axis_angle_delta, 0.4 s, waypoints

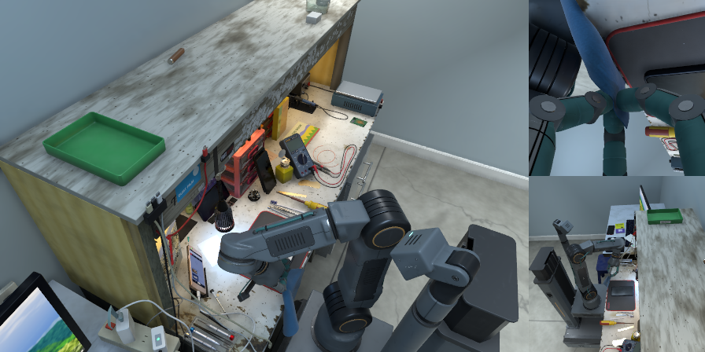R 247 63 826, -28 -47 -84, 69 -70 16, 0, tips 0 -8 144, 7 3 142, -5 0 142. Camera 93 568 1689, 30 -67 -68, -89 -45 4

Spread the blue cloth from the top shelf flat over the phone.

position: -0.2 0.0 -0.5; rotation: 0.11 0.99 -0.07 3.5; gripper: 3.1; thumb: 0.0 2.6 -2.0; index: -2.7 -1.5 -2.5; middle: 3.1 -1.5 -2.9
